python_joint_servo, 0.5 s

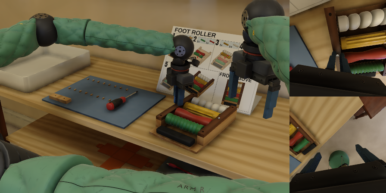R joints 134 78 -114 116 -75 102 -114, 603 -497 249, 1 0 -100, -48 -88 -1, 110. L joints 98 7 -99 77 99 -84 41, 831 -184 68, 0 0 -100, -47 -88 0, 14. Torso joints 464. Base. Camera -125 -674 611, 75 50 -44, 56 -83 0
right.servo_j([2.331, 1.357, -1.991, 2.026, -1.301, 1.783, -1.981])
right.gripper.move(0.110)
left.servo_j([1.714, 0.118, -1.720, 1.336, 1.733, -1.473, 0.714])
left.gripper.move(0.014)
torso.move(0.464)
base.move(0.000, 0.000, 0.000)

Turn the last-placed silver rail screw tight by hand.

left.servo_j([1.741, 0.115, -1.759, 1.339, 1.769, -1.443, 1.740])
